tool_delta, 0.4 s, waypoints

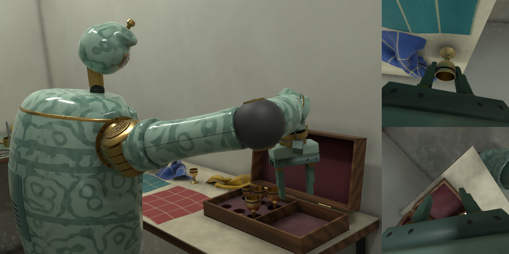R 222 413 1077, 2 100 -1, -99 2 -15, 60. L -206 527 1903, 38 90 20, -47 0 88, 39. Base. Camera 586, -2 21 98, 100 8 0

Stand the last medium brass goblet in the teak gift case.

R500500500500500500500 L476484449501500502496 B500500500
